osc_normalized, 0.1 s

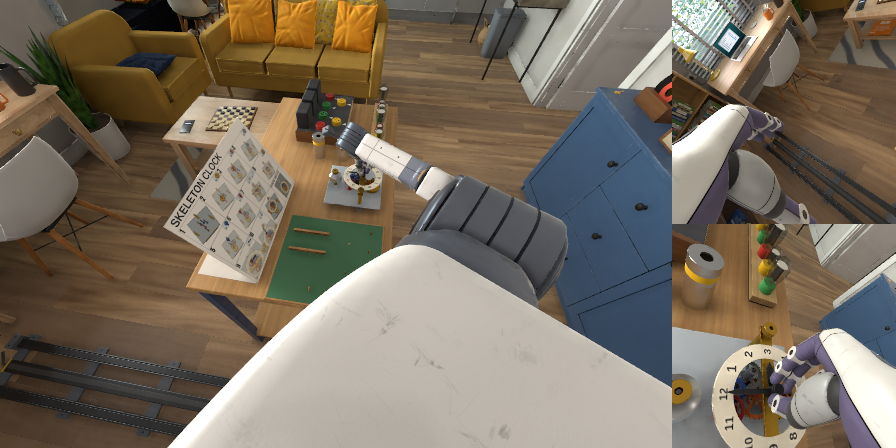R 431 -634 112, 0 0 -100, 2 -100 0, 7, tips 15 35 124, 24 58 125, 6 56 125, -10 40 63, -21 39 57. L 539 151 493, 0 0 -100, -100 0 0, 96, tips 15 12 123, 21 -106 124, 4 -106 125, -13 -107 122, -28 -104 102. Base. Head -52 55. Camera 95 -56 738, 36 -45 -82, -78 -62 0

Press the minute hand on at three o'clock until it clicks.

[-0.001, 0.001, 0.007, 0.000, 0.000, 0.000, 1.00, 0.000, 0.000, 0.000, 0.000, 0.000, 0.000, 0.001, -0.006, -0.002, 0.000, 0.000, 0.000, 0.000, 0.000, 0.000, 0.000, 0.000, 0.000, 0.000, 0.000, 0.000, -1.00, 0.000, 0.000, 0.000, 0.000, 0.000, 0.000, 0.000, 0.000, 0.000, 0.000, 0.000, 0.000, 0.000, 0.000, 0.000, 0.000, 0.000, 0.000, 0.000, 0.000]
